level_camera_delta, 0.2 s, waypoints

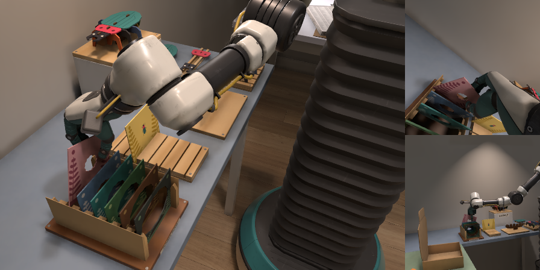R -177 419 436, -5 100 5, -92 -6 39, 16, tips 14 31 124, 24 63 125, 6 62 125, -10 41 64, -21 39 56. Base. Camera 540, 3 65 76, 100 -4 0

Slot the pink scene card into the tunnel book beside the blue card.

R500491503488498502499t500500500i500500500m501500500r500500502l500500501 B500500500
